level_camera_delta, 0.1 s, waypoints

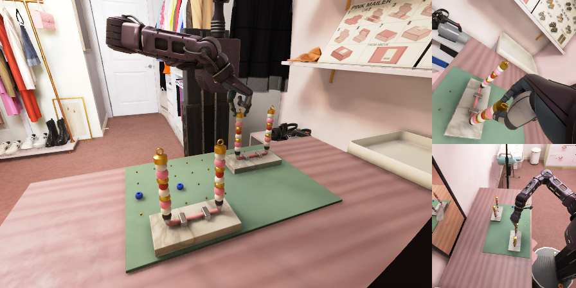R 76 174 625, 0 100 0, 100 0 3, 8, tips 13 25 104, 13 55 105, 6 37 55, -8 34 49, -18 34 44. Base. Camera 370, 0 41 91, 100 -1 0

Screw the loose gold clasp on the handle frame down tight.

R500505501500503500492t505538478i508463478m500500498r500500500l500501499 B500500500
